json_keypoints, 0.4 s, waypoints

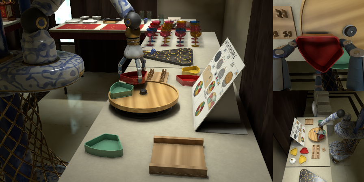R 451 129 108, 1 -1 -100, -52 -85 0, 116, tips 0 -66 148, 60 33 147, -56 32 147. Base. Camera 682 -1132 574, -16 91 -39, 99 16 -2
{"arm": {"points": [449.7, 129.4, 228.1, 486.0, 186.9, 108.0, 415.3, 70.5, 108.2], "thumb": [0.0, -65.9, 147.8], "index": [59.6, 32.9, 147.4], "middle": [-55.8, 31.9, 147.5]}, "base": [0.0, 0.0, 0.000]}

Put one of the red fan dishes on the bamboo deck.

{"arm": {"points": [451.0, 127.6, 210.6, 483.7, 179.0, 90.6, 420.4, 75.0, 90.6], "thumb": [2.0, -56.9, 148.8], "index": [37.9, 22.0, 149.2], "middle": [-40.7, 26.9, 148.5]}, "base": [-0.6, 0.5, 0.000]}
